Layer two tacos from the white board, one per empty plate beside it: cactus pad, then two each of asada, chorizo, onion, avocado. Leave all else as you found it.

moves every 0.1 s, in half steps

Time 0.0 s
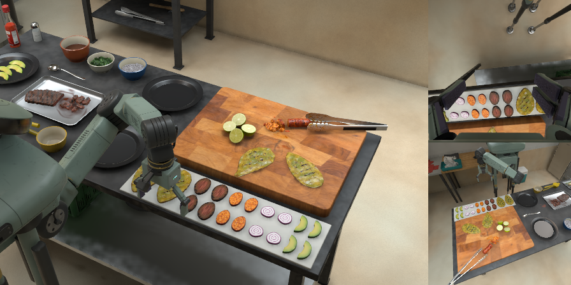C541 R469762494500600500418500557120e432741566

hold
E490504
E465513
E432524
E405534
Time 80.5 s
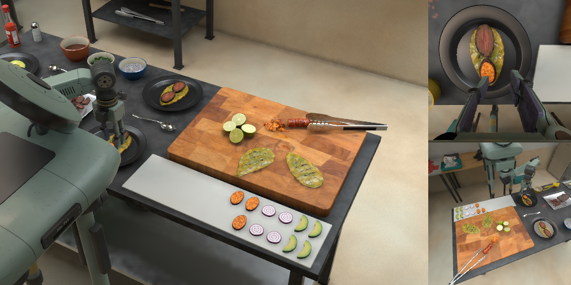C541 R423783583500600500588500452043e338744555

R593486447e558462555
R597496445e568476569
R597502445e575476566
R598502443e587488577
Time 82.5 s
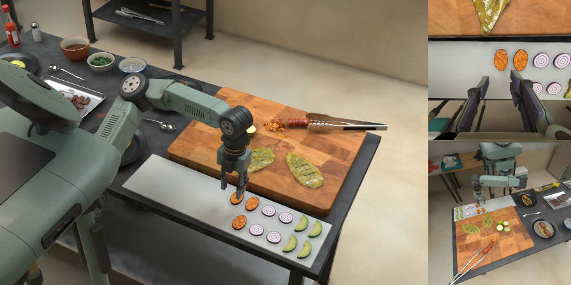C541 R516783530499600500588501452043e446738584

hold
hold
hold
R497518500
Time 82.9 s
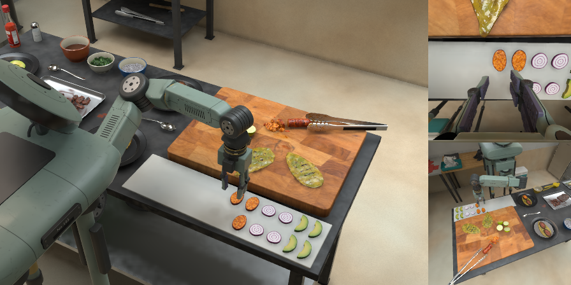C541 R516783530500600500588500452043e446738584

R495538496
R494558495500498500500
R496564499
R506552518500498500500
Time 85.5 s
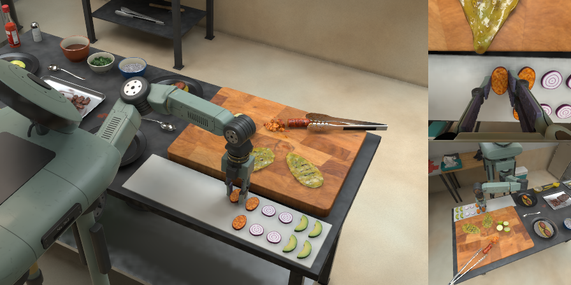C541 R519795537500600500588500453032e445743587

R479420514
R456428529
R433442544
R419466552
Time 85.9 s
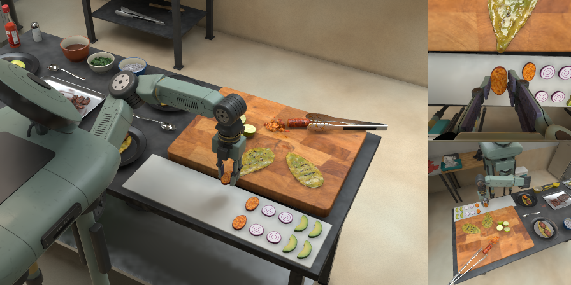C541 R511780542500600500588500453032e435738588

R409482557
R409494557e403522527
R408500559e403530524
R408502559e400534519
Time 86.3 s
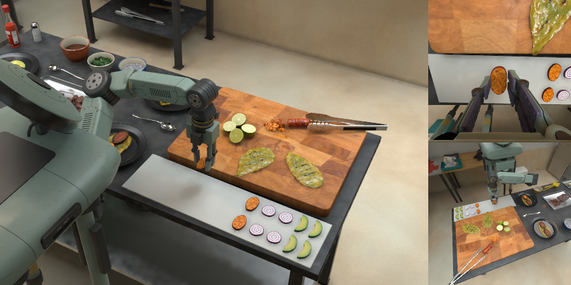C541 R492778554501600500588499453032e414742594

R405502559e396528508
R409500557e388506491
R409500557e384498480
R409500557500502503500e382492468
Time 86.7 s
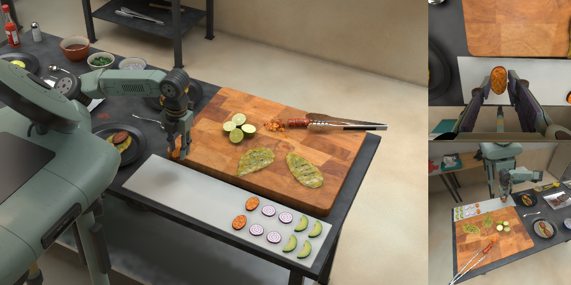C541 R473778566501600500588499453032e391745593

R408502559e385500463
R409500557e392494453
R409500557e400504452
R410500556e408500445
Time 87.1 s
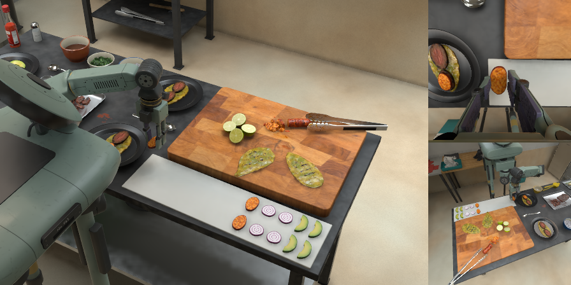C541 R453778578500600500588500452032e367745584

R417500554500500500500e419504447
R430500544e438498452
R448500532e455490458
R473500517e476486473
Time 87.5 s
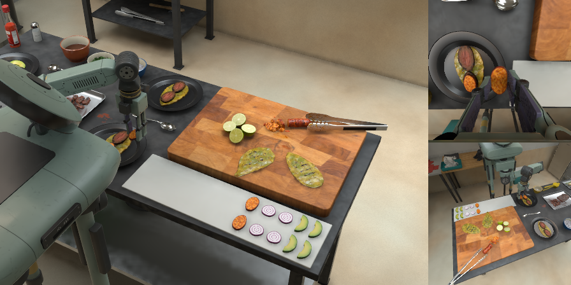C541 R438778588501600500588499452032e353745574

hold
hold
hold
R490506512
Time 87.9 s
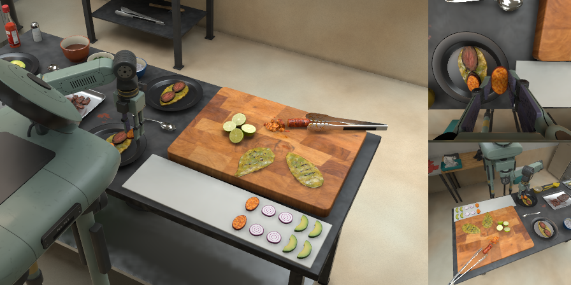C541 R437778588500600500588500452032e352744572

R480514525
R467522537e477516487
R460526545e473500473
R451534553e472504472
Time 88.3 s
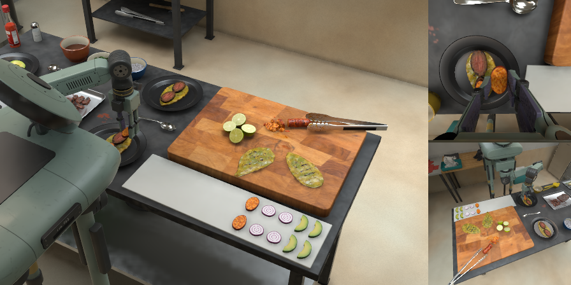C541 R431782596500600500588500453032e348746569

R450540555
R460546545
R475546531e486512489
R487540515e491494485
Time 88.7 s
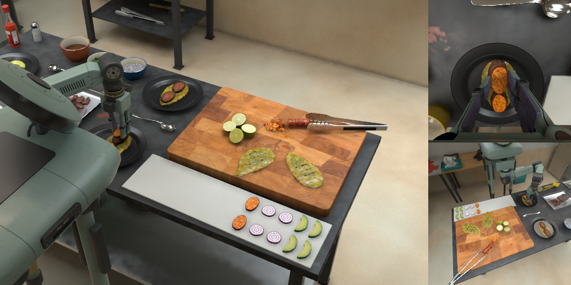C541 R423791605500600499588499452032e344750566

R495530503e495490488
R498516499e498494493
hold
hold
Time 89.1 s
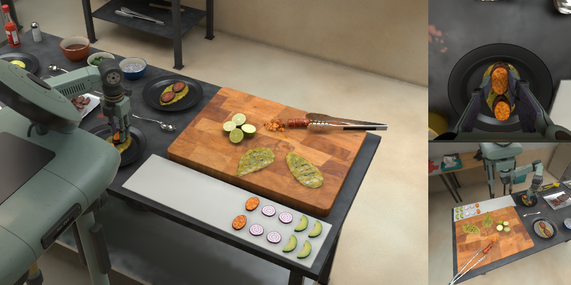C541 R422795606500600500588500452032e343749565

hold
R500500500500500500510
hold
hold
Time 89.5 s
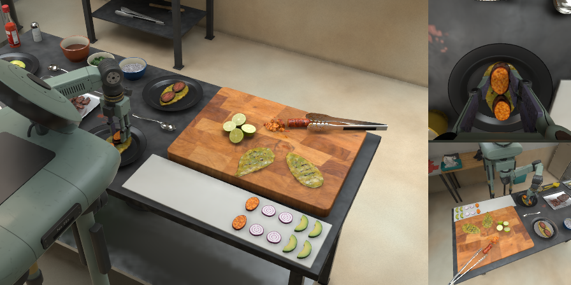C541 R422795606500600500588500452039e343749565

hold
R500498500
R503480500
R507458495
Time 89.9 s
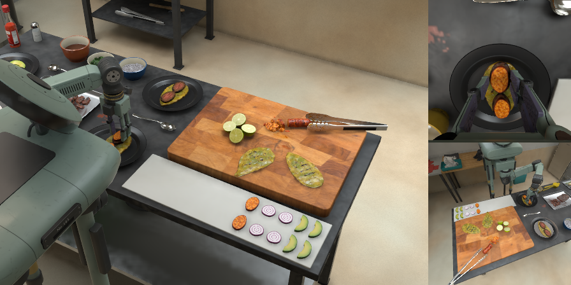C541 R422793605500600500588500452042e343748565

R523442475
R545442451
R564458434
R575478422
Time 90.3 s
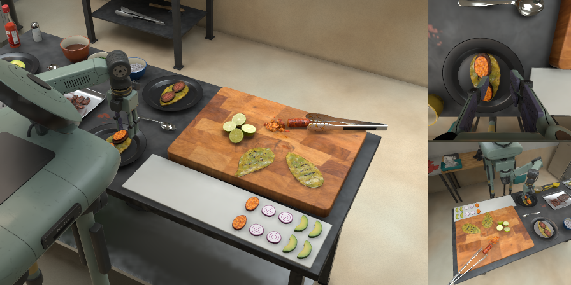C541 R433782595500600500588500452042e348740565

R581492414e545480534
R580500415e552494547
R581502417e562502556
R581502417e574498555
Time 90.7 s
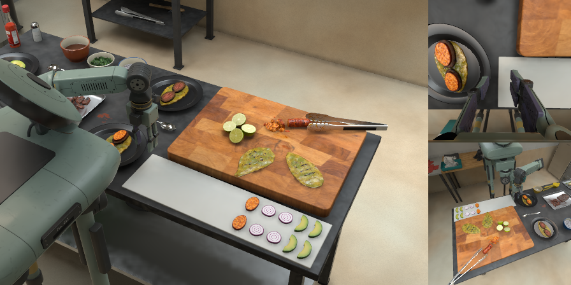C541 R449782577499600501588501452042e359737574

R580502415e584498556
R581502414e597498556
R580502415e609502553
R580502415e620506549
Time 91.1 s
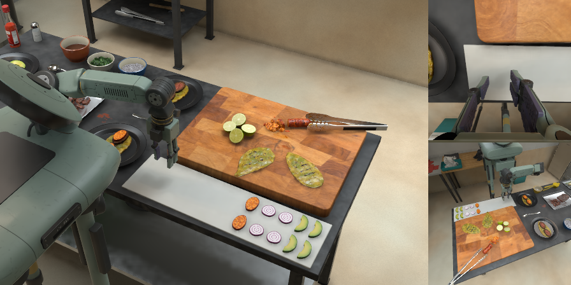C541 R464782561499600501588501453042e379736585

R582502415e629506541
R582502415e635508531
R580502415e638512520
R581502414e640508506
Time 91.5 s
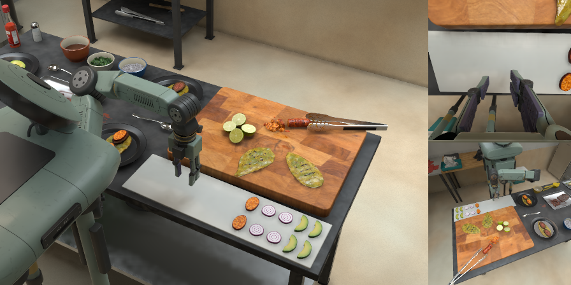C541 R484782541499600500588501452042e408737592

R581502417e636506492
R581502417e632506481
R580502415e622500468
R580502418e623510461
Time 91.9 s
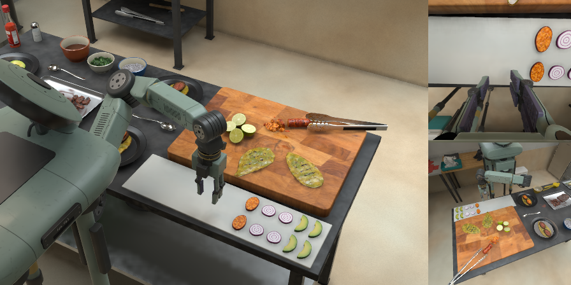C541 R500783523499600500588501453042e436737588

R580500418e615512454
R579502420
R564502434
R546500453
